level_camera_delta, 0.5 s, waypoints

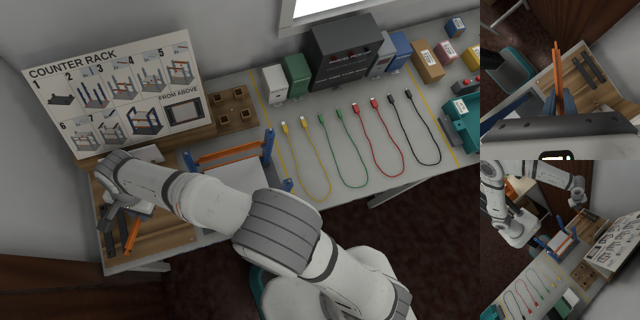R -261 864 144, -7 97 -22, -96 -1 26, 13. Camera 1894, -1 95 32, 100 1 0

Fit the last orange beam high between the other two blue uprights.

R657482560500568499487
